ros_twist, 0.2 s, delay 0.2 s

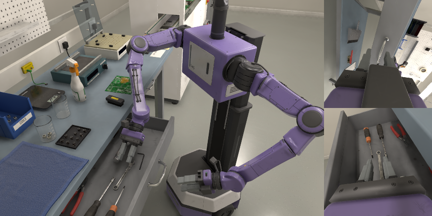R 591 152 89, 62 54 -57, 65 -76 0, 30. L 427 358 57, 78 -54 -31, 29 -13 95, 40. Camera 780 882 907, -36 -71 -60, -89 46 -1

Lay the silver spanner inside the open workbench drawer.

right_twist: {linear: {x: -0.056, y: -0.042, z: 0.176}, angular: {x: 0.00, y: 0.00, z: 0.00}}
right_gripper: {position: 0.030}
left_twist: {linear: {x: 0.000, y: 0.000, z: 0.000}, angular: {x: 0.00, y: 0.00, z: 0.00}}
left_gripper: {position: 0.040}
